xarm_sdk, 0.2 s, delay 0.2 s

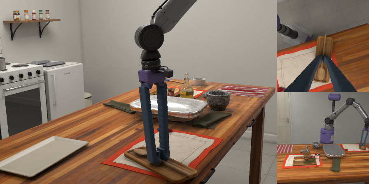R 763 -30 41, -6 3 -100, 93 36 -5, 9. Camera 1117 1059 532, -25 -94 -22, -97 26 -2
arm.set_servo_cartesian([762.8, -29.9, 40.7, -177.2, -2.9, 111.1])
arm.set_gripper_position(38)

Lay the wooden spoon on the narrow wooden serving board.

arm.set_servo_cartesian([762.3, -30.1, 38.9, -177.2, -2.9, 111.0])
arm.set_gripper_position(133)
